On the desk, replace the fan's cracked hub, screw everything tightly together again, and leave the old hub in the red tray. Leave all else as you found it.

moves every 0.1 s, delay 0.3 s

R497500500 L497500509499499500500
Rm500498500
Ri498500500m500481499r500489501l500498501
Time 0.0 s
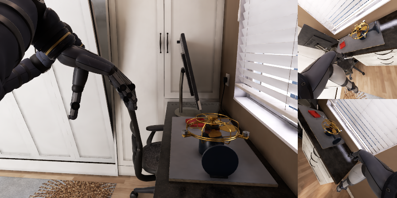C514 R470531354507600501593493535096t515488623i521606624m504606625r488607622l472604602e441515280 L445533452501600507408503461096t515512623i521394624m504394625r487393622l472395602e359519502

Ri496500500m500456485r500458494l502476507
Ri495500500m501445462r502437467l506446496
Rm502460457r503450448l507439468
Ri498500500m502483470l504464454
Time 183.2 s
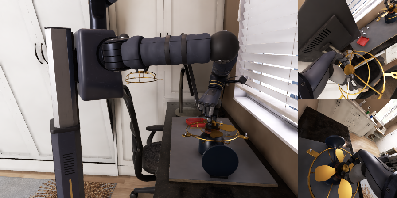C514 R560575455499600500432500426014t518526624i515567625m506545562r490543556l478542550e543500405 L483533588500600500400500508033t515476624i523429626m507428625r490457556l478458551e376504602

R499501498500550500500t499497500i500502500m500499506r500498504l500499503
R499500498500550500500t498498500m500500507r500499503l501497504
R498501498500550500500m500500506r500499506l500499504e494508487
R498501498500550500500i500501500m500500506r500499505l500499503
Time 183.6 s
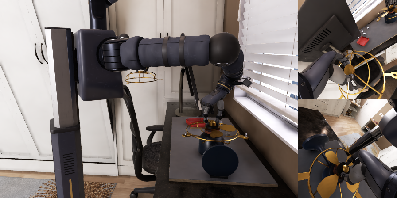C514 R560575455500600500402500478018t517524624i515569625m506545563r490543557l478541551e541502399 L483533587500600500400500508033t515476624i523429626m507428625r490457556l478458551e376504602

R498500498500550499500m500499505r500500504l500500502
R497500498500551499500m500500502r500500502l501500502e488502482 Le526502513
R498500498500551500500m500500502r500500502
R498500498500550500500l500500502
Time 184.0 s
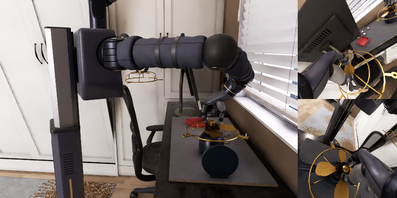C514 R560575455500600500414500552020t516522624i515571625m506544572r490541563l478539556e534503385 L483533587500600500400500508033t515476624i523429626m507428625r490457556l478458551e375503602

R498501498500549499500l500500502
R497501498500545499500t499500501r500499501
R497500498500538500500e500496501
R497500499500534500500
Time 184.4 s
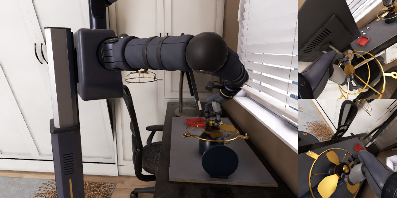C514 R560575455500600500475500597020t516522624i515572625m506544574r490541565l478539558e522504369 L483533587500600500400500508033t515476624i523429626m507428625r490457556l478458551e376504602

R497501500500532500500
R497501500500532500500e514502510
R497501499500532500500
R497501499500532500500
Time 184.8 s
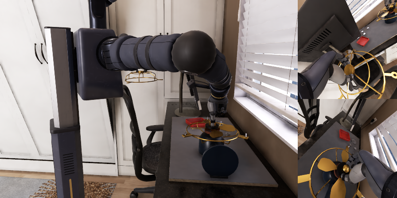C514 R560575455500600500531500595021t515522625i515572625m506544574r490540566l478539559e513504362 L483533587500600500400500508033t515476624i523429626m507428625r490457556l478458551e376503602

R498501499499535500500
R499501500500538500500 Lt503481495
R499501500500541500500
R499501500500546500500
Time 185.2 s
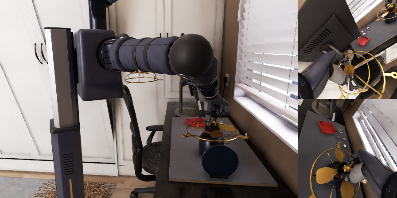C514 R560575455500600500572500569020t515522625i515572625m506544574r490540566l478539559e511506360 L483533587500600500400500508033t515476624i523429626m507428625r490457556l478458551e376504602

R498501500500550500500e551499551
R498501500499551500500
R499501500499551500500
R497502500499551501500e537505558
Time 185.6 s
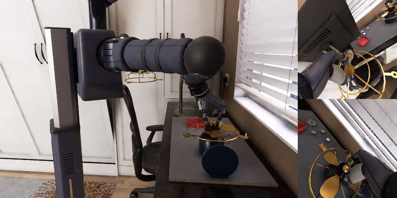C514 R560575455500600501600500502020t515522625i515572625m506544574r490540566l478539559e525506372 L483533587500600500400500508033t515476624i523429626m507428625r490457556l478458551e376504602

R497501500499551501500
R498501500499551501500e524505550
R497501500499546501500e519496543
R497500500500536500500e514488536 Le526501512
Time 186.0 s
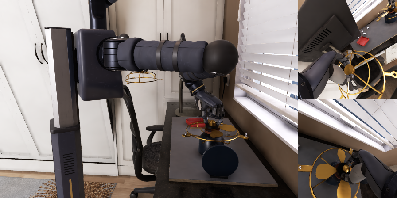C514 R560575455501600501573500432020t515522625i515572625m506544574r490540566l478539559e538508391 L483533588500600500400500508033t515476624i523429626m507428625r490457556l478458551e376504602

R498500500500522500500e509489526
R498500499500509500500
R498500499
hold
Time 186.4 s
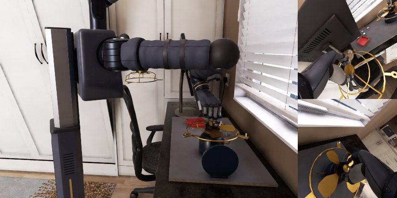C514 R560575455500600500528500404020t515522625i515572625m506544574r490540566l478539559e542504401 L483534588500600500400500508033t515476624i523429626m507428625r490457556l478458551e376504602

R498501499500500501500
hold
hold
hold
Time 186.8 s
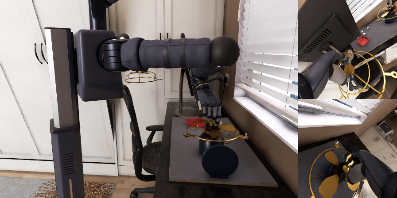C514 R560575455500600500526500403020t515522625i515572625m506544574r490540566l478539559e542504401 L483533587500600500400500508033t515476624i523429626m507428625r490457556l478458551e376504602

hold
R498501499
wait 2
Rt500506500i500497501e505500516
hold
R498500500500499499500t500506500i500495500e505494516
Rt500502499i500497499e505494517
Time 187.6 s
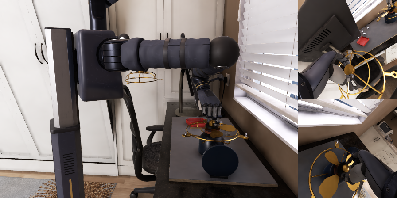C514 R560575455500600500526500403019t515523625i515571625m506544574r490540566l478539559e542503401 L483533587500600500400500508033t515476624i523429626m507428625r490457556l478458551e376504602

R498500499500499500500t501508498i501492498m500500499r500500499
R498501499500497500500t502518495i502483495m500500497r500500497l501500498
R498500499500489500500t503526491i504475491
R498500499500478500500t503526491i504475491m500500497r500500497l501500497
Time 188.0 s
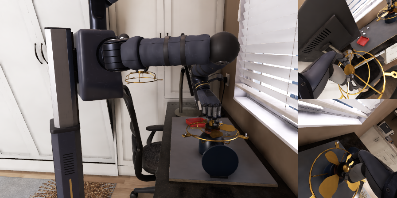C514 R560575455500600500527500404013t515527625i515568625m506544574r490540566l478539559e542501402 L483534587500600500400500508033t515476624i523429626m507428625r490457556l478458551e376504602

R499500499500465500500t502526490i503475490m500500497r500500497e498496495
R499500499500454500500m500500497r500500497l500500498
R498500499500450500500i503476491m500500497r500500497l500500498
R498500499500450499500t501521493i504479493m500500497r500500497l500500498
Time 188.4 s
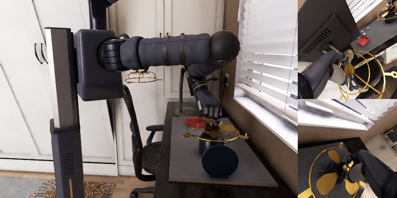C514 R560575455500600500557501418010t516530624i516565625m507544570r490540562l479539556e540499398 L483533588500600500400500508033t515476624i523429626m507428625r490457556l478458551e376504602

R498500499500449499500t500517495i503483495m500500497l500501498
R498500499500449500500t499509498i501491498m500500497r500501497l500501498
R498501499500449500500t499507498i501492498m500500497l500501498
R498501499500450500500t499509498i502491498
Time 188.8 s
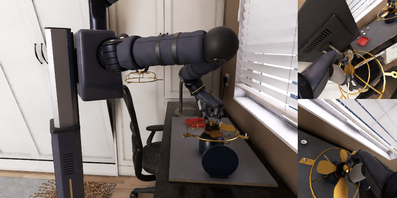C514 R560575455500600500598500480010t516530624i516566625m507544566r490540559l479540553e531500380 L483533587500600500400500508033t515476624i523429626m507428625r490457556l478458551e376504602

R498501498500455499500t499510497i502489497m500501498r499501499l500501499
R498501498501461500500t499512497i502488497r499502499e496497498
R498501498501464501500t500514496i502485496
R498501498500467500500t500515495i502484495
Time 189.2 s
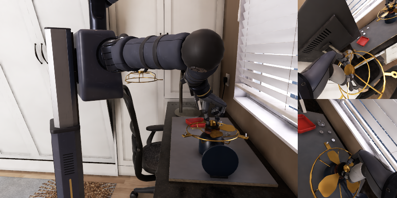C514 R560575455500600499590501544010t516529624i516566625m507544564r490541557l478541552e519503367 L483533587500600500400500508033t515476624i523429626m507428625r490457556l478458551e376504602

R498501498500470500500t500513496i502486496r500501500 Lt501481495
R498501498500470500500t499509497i501491497e523494518
R498501499500469500500t499510497i502489497e527498521
R498501499500468500500t498512496i502487496
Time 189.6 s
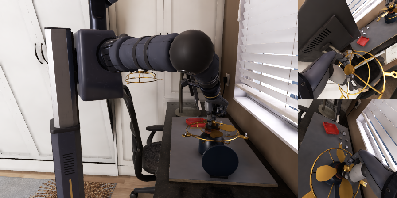C514 R560575455500600500556500583010t516530624i515565625m507545563r490542556l478542551e511504361 L483533587500600500400500508033t515476624i523429626m507428625r490457556l478458551e376504602

R498501499500467500500t499518494i503482494
R498501500500462500500t500524492i504475491
R498500500500457501500t500524491i504475490
R497500500499453501500t500524491
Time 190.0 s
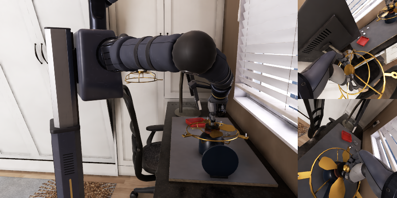C514 R560575455500600500507500600010t516530624i516565625m507545563r490543556l478542551e514504363 L483533587500600500400500508033t515476624i523429626m507428625r490457556l478458551e376504602

R497501500499450500500
R497500500500448500500e546502557
R496500500499448501500
R496501500499448501500e539501562
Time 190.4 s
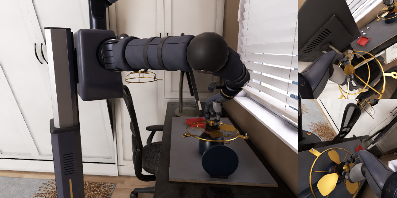C514 R560575455501600500443500582009t515530624i518565625m507545563r490543556l478542551e525504373 L483533587500600500400500508033t515476624i523429626m507428625r490457556l478458551e376504602

R496501500499448500500t502523492i501477491e535503562
R496500500498448500500e529501560
R496500500498448500500e525501558
R497500500498448500500t501522492i504479492e520503552
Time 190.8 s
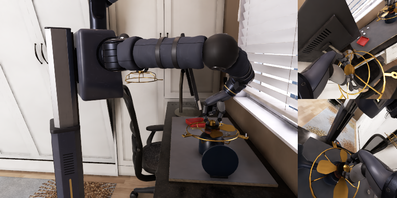C514 R560575455500600502402500519010t515530624i517565625m507545563r490543556l478542551e536503389 L483533587500600500400500508033t515476624i523429626m507428625r490457556l478458551e376504602

R497500500498448500500t500521493i503480493
R496501500498454500500t500520494i503481494e513501541
R496501500498464500500e510498535
R497500499499476500500t499519494i503482494
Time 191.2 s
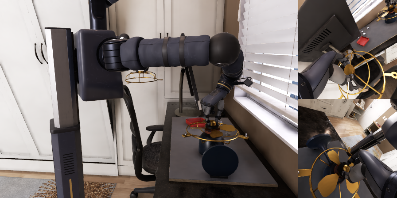C514 R560575455500600501411501454010t516530624i515565625m507545563r490543556l478542551e541502399 L483533587500600500400500508033t515476624i523429626m507428625r490457556l478458551e376504602

R497500499499489500500t499518494i503483494
Rt498516495i503484495
Rt498515495i503485495
hold
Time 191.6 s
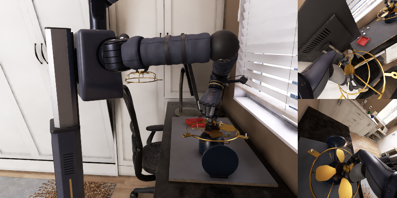C514 R560575455500600501441501419010t517530624i515565625m507545563r490543556l478542551e543499405 L483533587500600500400500508033t515476624i523429626m507428625r490457556l478458551e376504602

Rt499508498i501492498
Rt501500500i499500500
R497500499499506500500t500499500i499502500
R497500499499516500500t500498500i500503500
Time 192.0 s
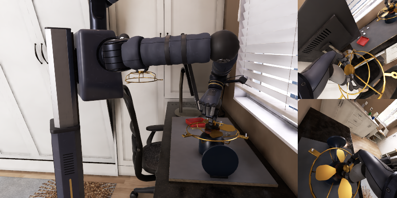C514 R560575455500600501442500419010t516529624i516565625m507545563r490543556l478542551e543499405 L483533587500600500400500508033t515476624i523429626m507428625r490457556l478458551e376504602

R498500499500529500500t500497500i500504500
R498501499500541499500t500495500i500505500m500499503r500499502l500499501e502512505
R498501498500548499500t499495500i500503500m500499507r500499504l500498504
R498501497500550500500t499497500m500498507l500499503e499509497
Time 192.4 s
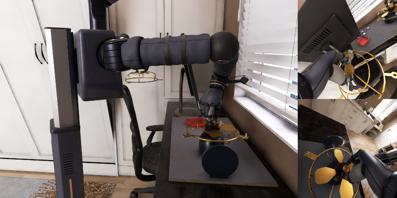C514 R560575455499600500424500435016t516526624i515568625m507545563r490543556l478542551e542501403 L483533588500600500400500508033t515476624i523429626m507428625r490457556l478458551e376504602

R498500498500550500500m500500506r500499506l501499505
R499499499500550500500m499500505r500499505l501499504
R498500498500551500500i500501500r500499505l501499504e492506485
R498501498500551500500m500500502r500500502 Le526502513
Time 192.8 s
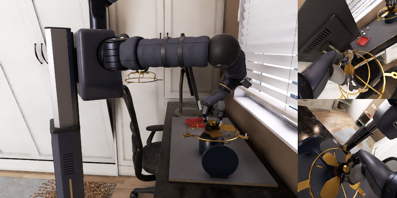C514 R560575455500600500400500504020t516521624i515571625m507543570r490541561l478540555e538503393 L483533587500600500400500508033t515476624i523429626m507428625r490457556l478458551e376504602

R498501498500550499500r500500501e488503483
R498500498500550499500r500500501
R498499498500550499500
R497501498500549500500m500500501e488498489
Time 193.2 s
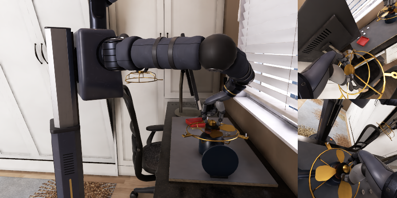C514 R560575455499600500425500566021t516521624i515572625m506543573r490540565l479539559e531504381 L483534587500600500400500508033t515476624i523429626m507428625r490457556l478458551e375503602

R497501499500546500500
R498500499500539500500
R497500499500534500500 Lt503481495
R497501499500533500500
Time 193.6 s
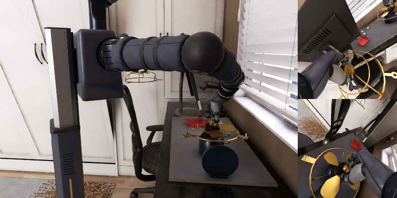C514 R560575455500600500498500600021t516521624i515572625m506543574r490540566l479539559e516504364 L483533587500600500400500508033t515476624i523429626m507428625r490457556l478458551e376504602

R497501499500532500500
R497500499500531500500
R497501499499532500500
R498501499499535500500
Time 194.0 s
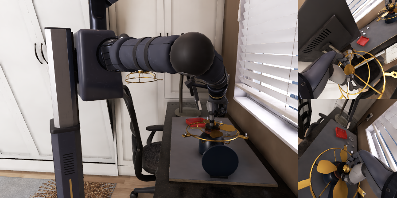C514 R560575455500600500541500591021t516521624i515572625m506543574r490540566l479539559e511505361 L483533587500600500400500508033t515476624i523429626m507428625r490457556l478458551e376504602

R498501500500538500500
R499501500500541500500
R499501500500546500500
R498501500500549500500
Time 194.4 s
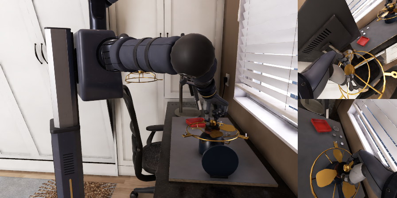C514 R560575455499600500584501553021t516521624i515572625m506543574r490540566l479539559e514505362 L483533587500600500400500508033t515476624i523429626m507428625r490457556l478458551e376504602

R498502500499551500500
R499502500499551500500
R498501500499551500500
R497501500499551501500e531507555
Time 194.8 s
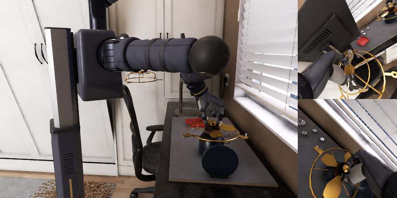C514 R560575455500600501600500494021t516521624i515572625m506543574r490540566l479539559e524506372 L483533587500600500400500508033t515476624i523429626m507428625r490457556l478458551e376504602

R497501500499551501500e525502551
R498500500499546501500e520490546 Le525499513
R497501500500537501500e515484538 Le526501513
R498500500500524500500e510489530
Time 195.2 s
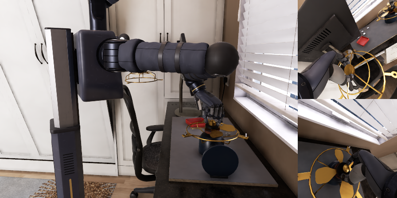C514 R560575455500600500560500420021t516521624i515572625m506543574r490540566l479539559e539508394 L483533587500600500400500508033t515476624i523429626m507428625r490457556l478458551e376504602

R498499500500511500500
hold
hold
hold
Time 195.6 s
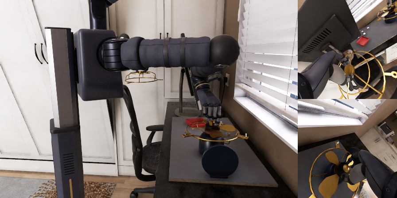C514 R560575455500600500526500403021t516521624i515572625m506543574r490540566l479539559e542503402 L483533588500600500400500508033t515476624i523429626m507428625r490457556l478458551e376504602

R499501499t500505500i500496500e505499516
Re505496515 Le526501513
R498501499500499500500t499505500
Rt499504500i499496500e504496514
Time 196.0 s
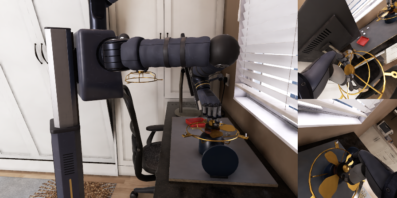C514 R560575455500600500526500403021t516521624i515572625m506543574r490540566l479539559e542503402 L483533587500600500400500508033t515476624i523429626m507428625r490457556l478458551e376504602

R498499499500499500500t500504500
R498500500500497500500t500499500i500496500
R498501499500488500500t501506498i501496499m500500499r500500499
R498501499500478500500t501516496i502486496m500500497r500500497l500501498
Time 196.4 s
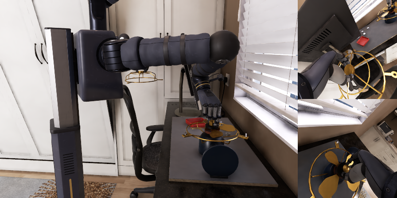C514 R560575455500600500527500404013t515527625i515567625m507543574r490540566l479539559e542500402 L483533587500600500400500508033t515476624i523429626m507428625r490457556l478458551e376505602

R498500499500465500500t502525492i504478492l501500497
R498500499500454499500t502525491i504476491m500500497r500500497l501500497
R499500499500450499500t502525491i504475491m500500497r500500497l501501498
R499500499500450500500t502524491i503476491m500500497r500500497l500500498
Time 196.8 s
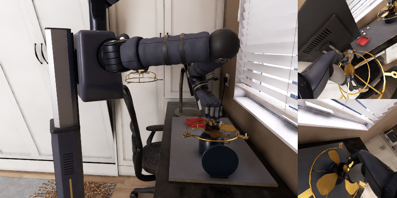C514 R560575455499600500557501418009t516530624i515565625m507543572r490540564l479539557e540498398 L483533588500600500400500508033t515476624i523429626m507428625r490457556l478458551e376505602

R498500499500450500500t502523492i504478492m500500497r500500497l500500498e481499467 Lt501481495
R498501499500449499500t502521493i504480493m500500497r500500497l500500498
R498501499500449499500t501518494i503482494m500500497l500501498e473512465
R498500499500450500500t502517495i502484495m500500497r500501497l500501498
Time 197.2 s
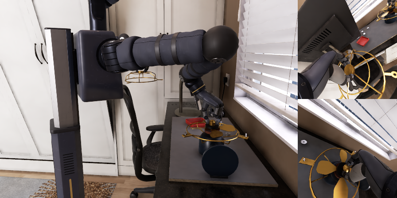C514 R560575455499600500598501479009t515530624i515565625m507543568r490540560l479539555e531498381 L483533587500600500400500508033t515476624i523429626m507428625r490457556l478458551e376504602

R498501499500454500500t502515495i501485495m500500497
R498501499501459500500t502515496i502486496m500501498l500501499
R498501499501463500500t501514496r499501499l500501499
R497501499500466500500t501515496i502485496m500501499
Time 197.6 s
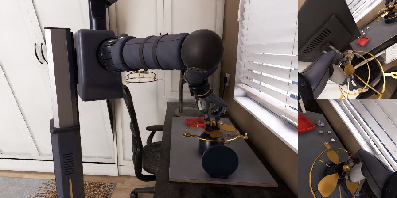C514 R560575455499600499590501544009t515530624i515565625m507543565r490541558l479541552e518503366 L483533587500600500400500508033t515476624i523429626m507428625r490457556l478458551e376504602

R497501499500468500500
R498501499500469500500r500502499
R498501499500468500500e528497521
R497501499500467500500t501513496i502487496
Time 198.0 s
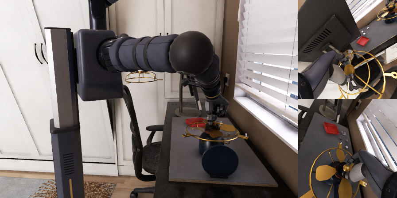C514 R560575455499600500555501584010t515530624i515566625m507545563r490542556l478542551e511504360 L483533587500600500400500508033t515476624i523429626m507428625r490457556l478458551e376504602

R497501499500466500500t499511497i502489497
R497501499500461500500
R497501499500456500500i502487497
R497501500500453500500t500512497i502486496e544499545
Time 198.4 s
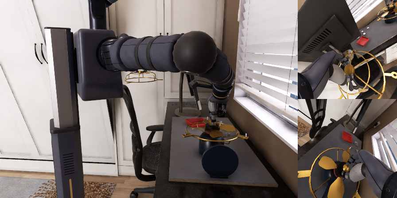C514 R560575455500600500510500599010t516530624i515566625m507545563r490543556l478542551e513504362 L483533587500600500400500508033t515476624i523429626m507428625r490457556l478458551e376504602

R497501500500450500500
R497501499500449500500t500512497i502488497
R497501499499449500500e540501558
R497501499499449500500t500511497i502490497
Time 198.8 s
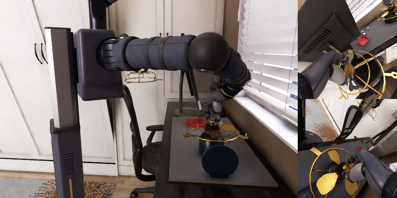C514 R560575455501600500447500585010t515529624i515565625m507545563r490543556l478542551e523504371 L483533587500600500400500508033t515476624i523429626m507428625r490457556l478458551e376504602

R497501499499449500500e533502561
R497501498499449500500t500510497i501491497
R498501498499449500500t500513496i501490497e523501555
R498501499499449500500t501516495i502487496
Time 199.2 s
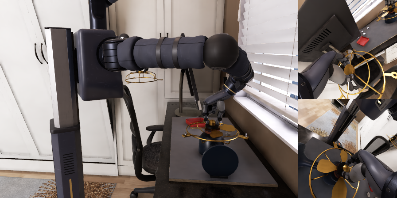C514 R560575455500600501403500523011t515529625i515565625m507545563r490543556l478542551e535503386 L483533587500600500400500508033t515476624i523429626m507428625r490457556l478458551e376504602

R498501499499449499500t501519494i503484495e515500545
R497501498499457499500t501522493i503480493
R498501498499467499500i503479493
R498501498499480499500
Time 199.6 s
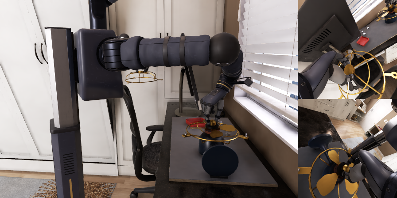C514 R560575455499600501419500441010t516529624i515565625m507545563r490543556l478542551e542501402 L483533587500600500400500508033t515476624i523429626m507428625r490457556l478458551e376504602

R498501498499492499500i503481494e506502522
Rt501520493i503482494
Rt501519494i503484495
Rt501516495i503486495
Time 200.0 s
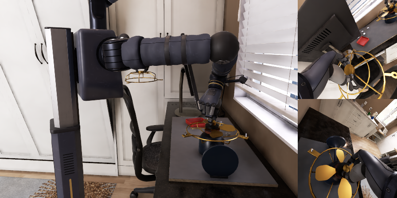C514 R560575455499600500442500418010t516529624i515564625m507545563r490543556l478542551e543500405 L483533587500600500400500508033t515476624i523429626m507428625r490457556l478458551e376504602

R498500498t500507498i501493498
R498500498500501500500t500499500i499500500
R498500498500508500500t500499500i499502500
R498500499500519500500t500498500i500503500 Lt503481495
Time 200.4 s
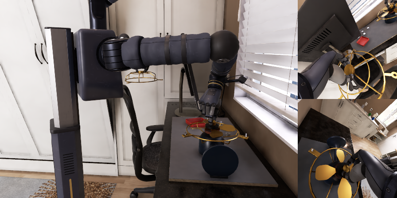C514 R560575455500600500442500419010t515529624i516565625m507545563r490543556l478542551e543499405 L483533588500600500400500508033t515476624i523429626m507428625r490457556l478458551e376504602

R498500499500532499500t500497500i500504500e504508512
R498501499500543499500t500495500i500504500m500499504r500499502l500499501
R499500498500549500500i500503500m500499506r500498506l501498505
R498501498500550500500m500500506r500499504l500499504e498510495
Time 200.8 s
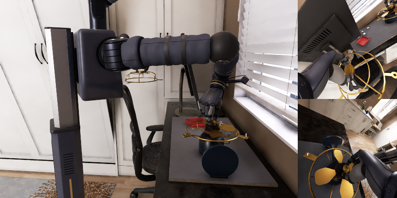C514 R560575455500600500427500432015t515526624i515567625m507545563r490543556l478542551e543500404 L483533588500600500400500508033t515476624i523429626m507428625r490457556l478458551e376504602

R498501498500550500500m499500506r500497504l500499503
R499499499500550499500i500501500m499500505r500498504l500500502e494506487
R498500498500550499500m500500502
R498501498500550500500m500500502l501500502
